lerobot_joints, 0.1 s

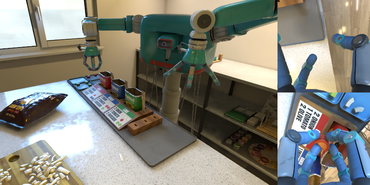R joints 69 65 -63 111 89 -90 -90, 429 -270 144, 0 0 -100, -87 50 0, 23, tips 0 -18 123, 14 0 121, 0 18 123, -15 0 121. L joints 102 81 -97 120 -73 74 -102, 391 300 209, 2 -4 -100, -92 -39 0, 40, tips 0 26 123, 95 0 110, 0 -26 123, -96 0 109. Torso joints 543. Base. Camera 976 567 449, -68 -60 -42, -67 74 2
{"right_j1.pos": 68.9, "right_j2.pos": 65.1, "right_j3.pos": -63.2, "right_j4.pos": 111.1, "right_j5.pos": 89.0, "right_j6.pos": -89.9, "right_j7.pos": -90.3, "right_grip.pos": 18, "right_thumb_x.pos": 0.0, "right_thumb_y.pos": -18.4, "right_thumb_z.pos": 122.7, "right_index_x.pos": 14.3, "right_index_y.pos": 0.0, "right_index_z.pos": 121.3, "right_middle_x.pos": 0.0, "right_middle_y.pos": 18.0, "right_middle_z.pos": 123.0, "right_ring_x.pos": -14.8, "right_ring_y.pos": 0.0, "right_ring_z.pos": 120.9, "left_j1.pos": 102.3, "left_j2.pos": 81.2, "left_j3.pos": -97.2, "left_j4.pos": 120.1, "left_j5.pos": -73.3, "left_j6.pos": 74.0, "left_j7.pos": -102.4, "left_grip.pos": 31, "left_thumb_x.pos": 0.0, "left_thumb_y.pos": 26.4, "left_thumb_z.pos": 123.0, "left_index_x.pos": 95.1, "left_index_y.pos": 0.0, "left_index_z.pos": 109.6, "left_middle_x.pos": 0.0, "left_middle_y.pos": -26.5, "left_middle_z.pos": 123.1, "left_ring_x.pos": -95.9, "left_ring_y.pos": 0.0, "left_ring_z.pos": 108.7, "t1.pos": 543.3, "forward.pos": 0.0, "left.pos": 0.0, "turn_left.pos": 0.0}

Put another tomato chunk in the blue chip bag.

{"right_j1.pos": 72.7, "right_j2.pos": 56.9, "right_j3.pos": -63.6, "right_j4.pos": 107.5, "right_j5.pos": 88.5, "right_j6.pos": -92.2, "right_j7.pos": -78.8, "right_grip.pos": 6, "right_thumb_x.pos": 0.0, "right_thumb_y.pos": -15.6, "right_thumb_z.pos": 121.2, "right_index_x.pos": 13.6, "right_index_y.pos": 0.0, "right_index_z.pos": 121.5, "right_middle_x.pos": 0.0, "right_middle_y.pos": 13.9, "right_middle_z.pos": 121.0, "right_ring_x.pos": -15.1, "right_ring_y.pos": 0.0, "right_ring_z.pos": 120.8, "left_j1.pos": 102.3, "left_j2.pos": 81.2, "left_j3.pos": -97.2, "left_j4.pos": 120.1, "left_j5.pos": -73.3, "left_j6.pos": 74.0, "left_j7.pos": -102.5, "left_grip.pos": 31, "left_thumb_x.pos": 0.0, "left_thumb_y.pos": 26.5, "left_thumb_z.pos": 123.0, "left_index_x.pos": 96.7, "left_index_y.pos": 0.0, "left_index_z.pos": 108.0, "left_middle_x.pos": 0.0, "left_middle_y.pos": -26.6, "left_middle_z.pos": 123.0, "left_ring_x.pos": -96.1, "left_ring_y.pos": 0.0, "left_ring_z.pos": 109.3, "t1.pos": 543.3, "forward.pos": 0.0, "left.pos": 0.0, "turn_left.pos": 0.0}
